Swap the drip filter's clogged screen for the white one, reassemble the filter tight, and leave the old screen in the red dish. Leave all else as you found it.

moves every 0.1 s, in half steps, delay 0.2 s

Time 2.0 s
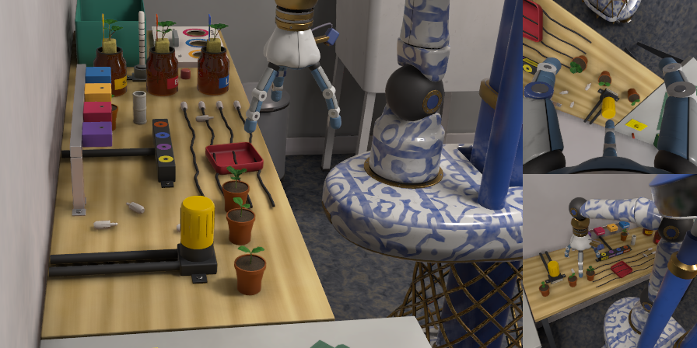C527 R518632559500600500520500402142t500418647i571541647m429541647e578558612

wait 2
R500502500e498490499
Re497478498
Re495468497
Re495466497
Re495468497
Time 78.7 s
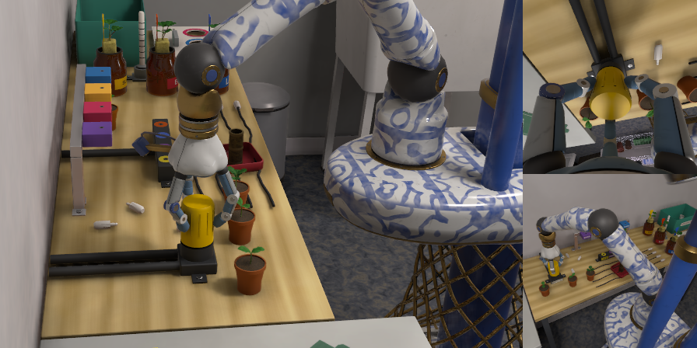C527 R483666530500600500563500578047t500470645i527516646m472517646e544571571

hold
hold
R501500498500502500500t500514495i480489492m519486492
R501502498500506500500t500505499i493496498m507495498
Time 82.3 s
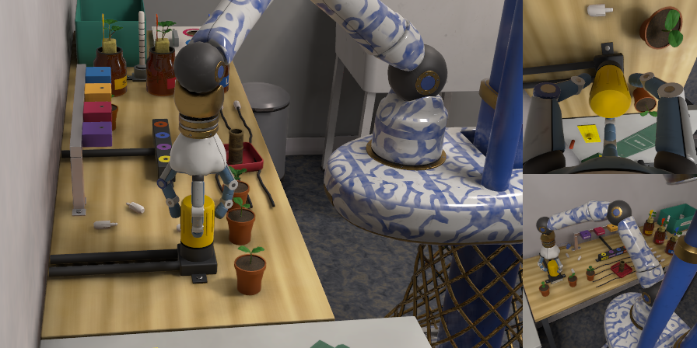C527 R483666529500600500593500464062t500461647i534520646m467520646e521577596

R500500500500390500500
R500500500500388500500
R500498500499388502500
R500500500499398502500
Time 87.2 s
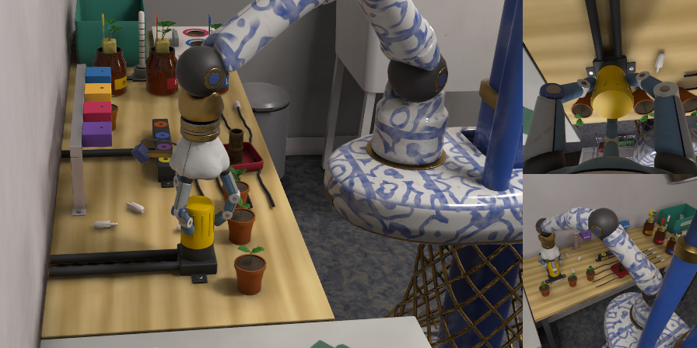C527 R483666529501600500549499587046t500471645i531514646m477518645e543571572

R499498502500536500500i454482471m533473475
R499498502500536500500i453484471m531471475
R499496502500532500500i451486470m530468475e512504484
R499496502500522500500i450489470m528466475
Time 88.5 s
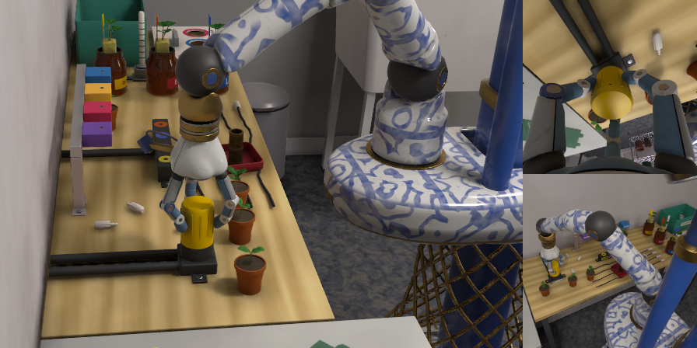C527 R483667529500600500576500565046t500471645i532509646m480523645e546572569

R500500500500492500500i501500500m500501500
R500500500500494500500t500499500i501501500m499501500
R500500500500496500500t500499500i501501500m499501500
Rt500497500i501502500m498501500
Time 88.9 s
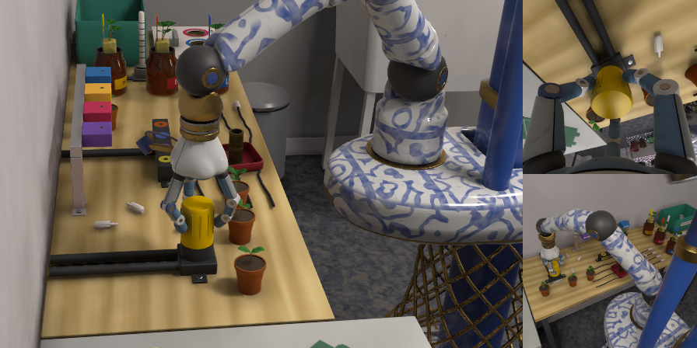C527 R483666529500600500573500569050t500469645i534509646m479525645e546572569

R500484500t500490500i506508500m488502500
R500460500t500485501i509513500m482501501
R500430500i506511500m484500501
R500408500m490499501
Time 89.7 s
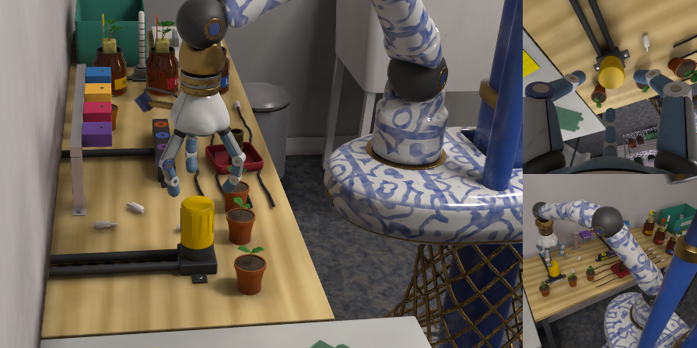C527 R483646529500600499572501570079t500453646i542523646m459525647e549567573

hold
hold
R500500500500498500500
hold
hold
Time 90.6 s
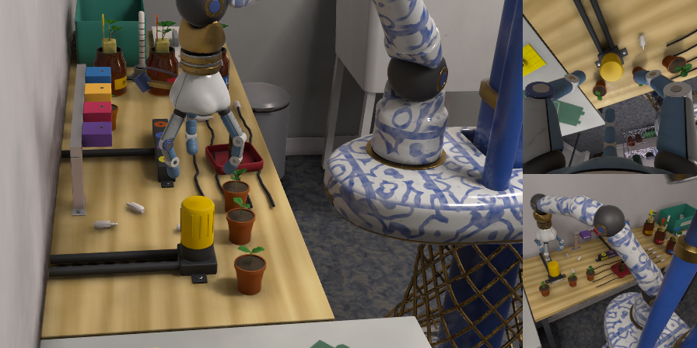C527 R483640529500600500571500570079t500452646i541524646m459524647e549566574

hold
hold
hold
hold
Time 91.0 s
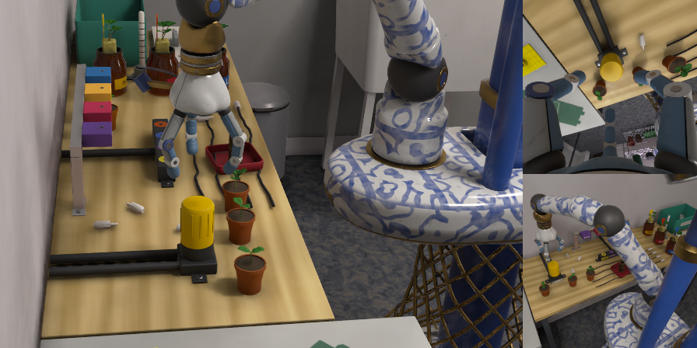C527 R483640529500600500571500570079t500452646i541524646m459524647e549566574

done
